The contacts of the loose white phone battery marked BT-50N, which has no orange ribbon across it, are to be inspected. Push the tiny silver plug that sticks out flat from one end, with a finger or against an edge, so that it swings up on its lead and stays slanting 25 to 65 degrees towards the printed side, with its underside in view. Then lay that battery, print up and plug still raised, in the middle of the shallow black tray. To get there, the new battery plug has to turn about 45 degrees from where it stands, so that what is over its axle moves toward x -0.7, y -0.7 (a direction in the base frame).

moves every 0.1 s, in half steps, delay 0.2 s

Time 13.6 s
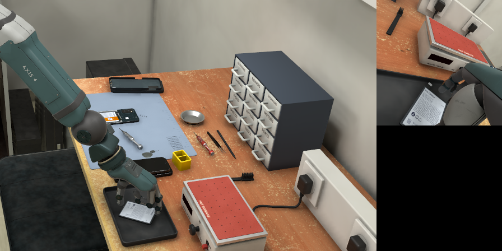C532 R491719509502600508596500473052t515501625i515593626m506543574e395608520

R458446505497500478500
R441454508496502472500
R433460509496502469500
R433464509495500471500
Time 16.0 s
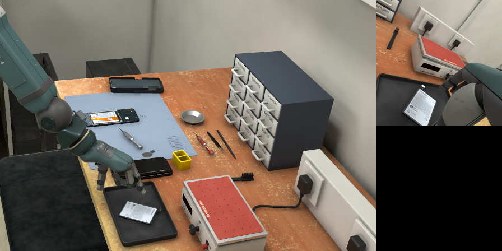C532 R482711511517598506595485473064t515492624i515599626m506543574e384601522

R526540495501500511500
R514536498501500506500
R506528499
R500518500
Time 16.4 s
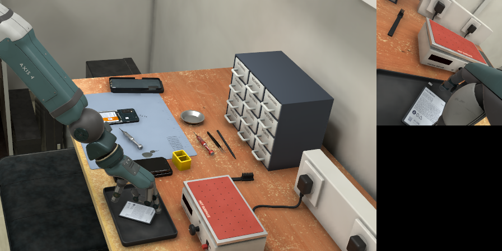C532 R490722510502600508596501473064t515492624i515599626m506543574e397610520

Ri500502499
Ri500503499
hold
hold
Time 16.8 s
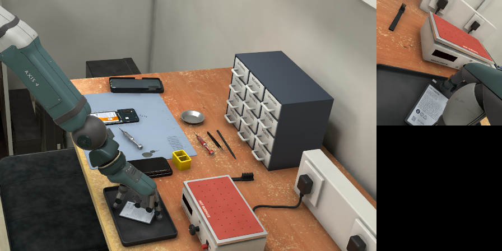C532 R491724510502600508596500473064t515492624i515599626m506543574e398611519

R498500499t500512500i500492499
R498494499i500491500
Rt500511500i500490500
R499498502t500505500i500494500
hold
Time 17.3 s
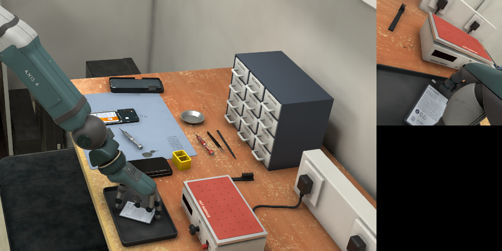C532 R491723509501600508596501473051t515502625i515592626m506543574e398611519

Rm500500498
Rt500506500i500493500
Rm500500498
Rt500506500m500500498
Rt500507500i500493500
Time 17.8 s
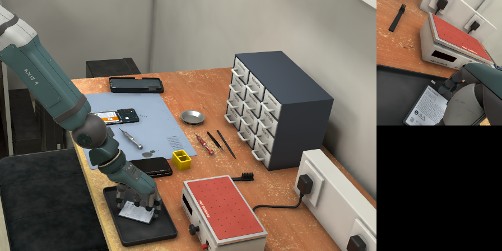C532 R491723510501600508596501473047t515504625i515589625m506543572e397611520

Rt500508500i500491500
Rt501509500i501490500m500500499
Rt501510500i501491500m500501498
Rt501511500i501491500
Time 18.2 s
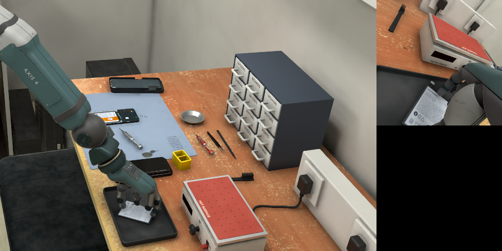C532 R491723510502600508596501473040t515508625i515583625m506543570e397611520

Ri501490499
Rt500513499i500489499m500500499
Rt501514499i501488499m500500499
R500500500t501515498i501486499m500500498
R500496500t501516498i501485499
R500490500
R500484500t501518498i501483498m500500499
R500474500t500519498i501481498m500500499
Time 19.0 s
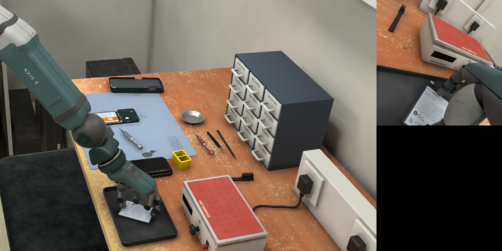C532 R490723510501600508596501473040t516509625i516584626m506544567e397610520

R500466500
R500460500499500494500t501521498i502479498m500500499
R502464501496498489500t501522497i501478497m500500499
R503478502495496486500t501523497i501477497m500501498
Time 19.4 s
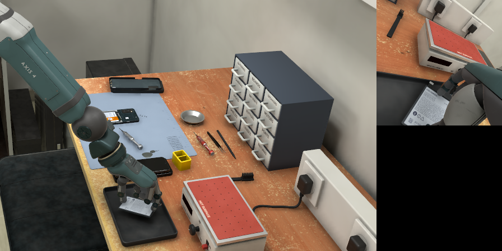C532 R491717510501600508596501473040t515510624i515584626m506544566e394608520

R502494504495496486500t501524497i501476497
R500500503495496486500t501525496i502475496
R500500503497498488500
hold
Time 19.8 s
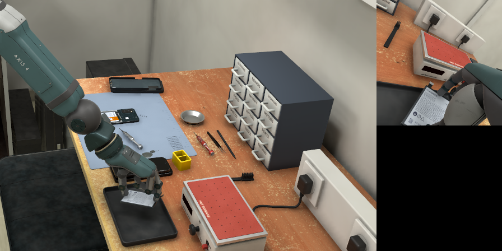C532 R491712510511599506597491475040t515510625i515584626m506545564e391605521

R500500500
hold
hold
R500516500501502498500
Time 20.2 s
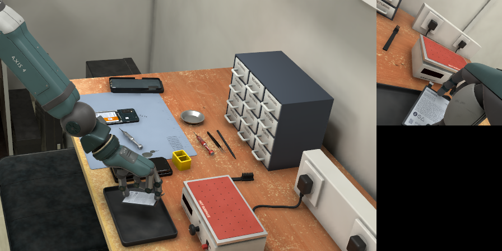C532 R492712510516599504596485476040t515510625i515584626m506545564e391605521

R503530500505506496500
R503532500
R500524500503502500500
R500516500501502498500
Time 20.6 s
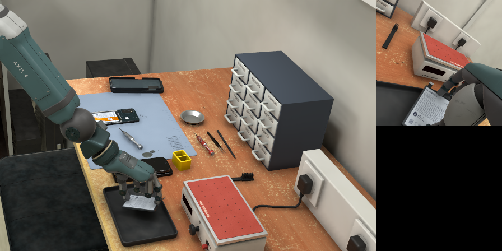C532 R492717510517598506595485474040t515510625i515584626m506545564e393607521

R500510500
R498508499
R498506499
R500506500
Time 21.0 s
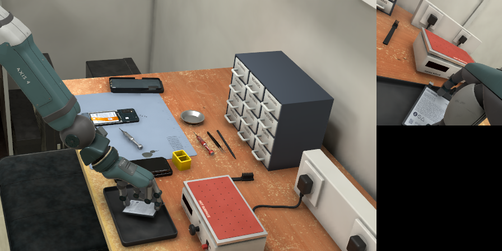C532 R492720510518598507595484473040t515510625i515584626m506545564e395609520

R500506500
R503506500501500506500
R503504500501500508500
R503504500503500510500
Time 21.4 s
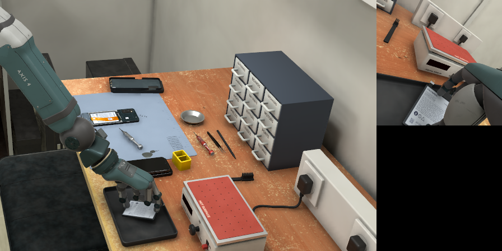C532 R492721510518598507595485473040t515510624i515584626m506545564e396609520

R501504498503500510500
R502504497501500508500
R502504497501500508500
R503502500501500508500t501524497i502476497m500500499
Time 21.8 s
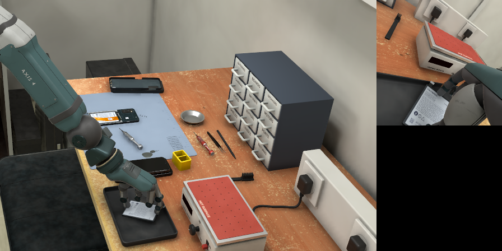C532 R492722510509599508596493472040t516510624i515584626m506545564e397610520

R503502500501500506500
R503502500501500506500
R501502498501500506500
Rt501525497i501475496
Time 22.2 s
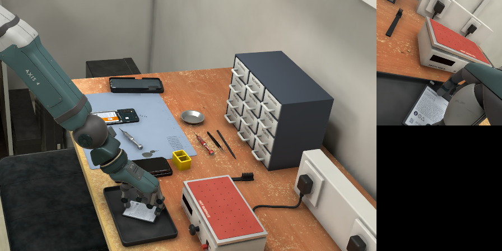C532 R493723510505599509596498472040t516509625i516584626m506545563e398611520

hold
R498498499
R497496498
R492498497
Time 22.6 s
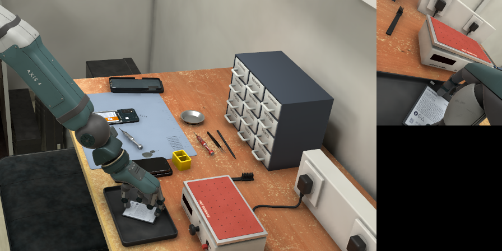C532 R493723510503600509596500472040t516509625i515583626m506545563e398611520

R489500494
R492500497
R497500498500500500500
R500500500
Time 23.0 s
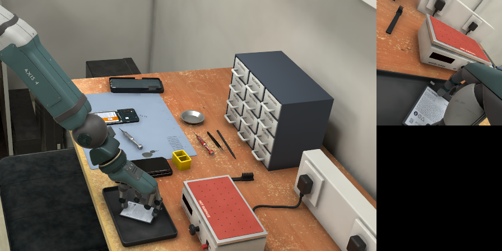C532 R491723509503600509596500472040t516509625i515583626m506545563e397611519

hold
Rt501526496
Rt501520498i502481498m500499502
Rt500507499i501493499m500498507
Rt499499500i500502500m500500508
Rt500495500i500506500m500501507
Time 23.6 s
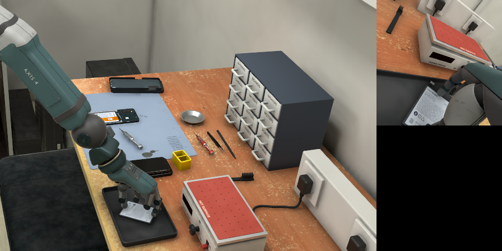C532 R491723509503600509596500472040t516509625i515584626m506544564e397610519

R498496499t500494500i500507500m500500506
R498494499t500493500i500506500
R500492500t500494500i500505500
R500488500
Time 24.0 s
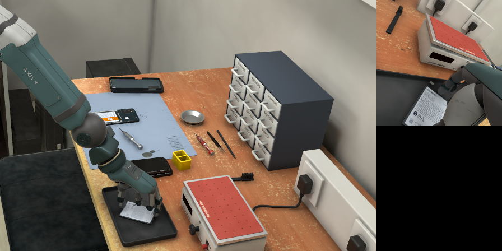C532 R491722509503600509596500472048t515504625i515590626m506544574e397610520

R500474500500500497500
R497460500499500494500
R484448501499500489500
R468446503498500483500
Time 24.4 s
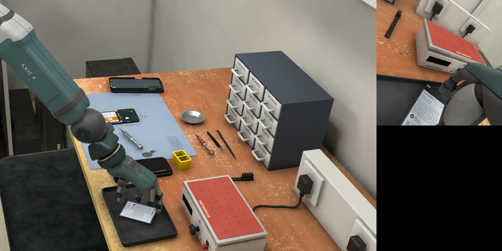C532 R491718509504600509596498472054t515500625i515593626m506543575e395609520

R450450506497500475500
R435458508495500471500
R430464509496500469500
R433466509496502472500
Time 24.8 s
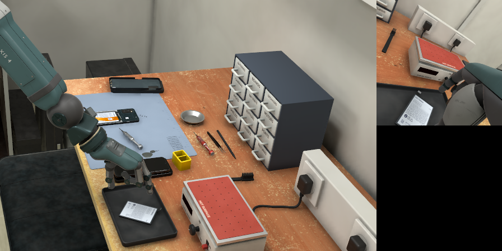C532 R483707510520598506594483472054t515500625i515593626m506543575e384601522

R438468508497500475500
R445472508496500476500
R454476507496500479500
R462482503498500483500
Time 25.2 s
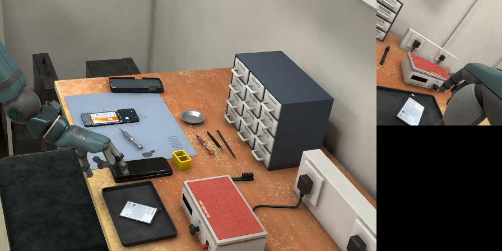C532 R468698512542591502587460473054t515500625i515593626m506543575e367593524

R478490503500500490500
R493496502500500497500
hold
R501500498
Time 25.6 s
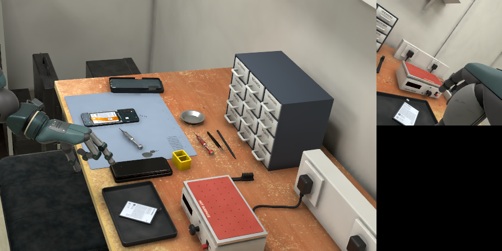C532 R463695513550587501584452473054t515500625i515593626m506543575e363591525

hold
hold
hold
hold
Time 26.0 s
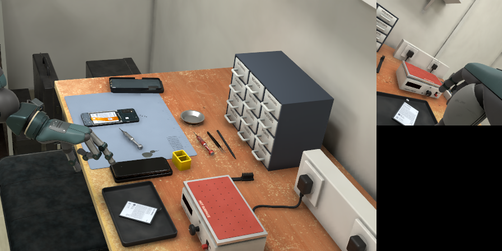C532 R463695513550587501584452473054t515500625i515593626m506543575e363591525

hold
hold
hold
hold
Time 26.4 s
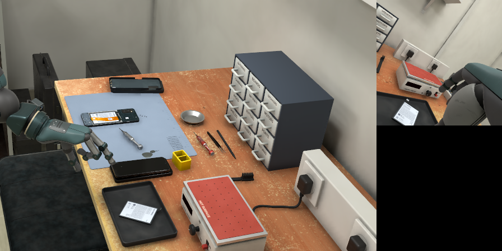C532 R463695513550587501584452473054t515500625i515593626m506543575e363591525

done
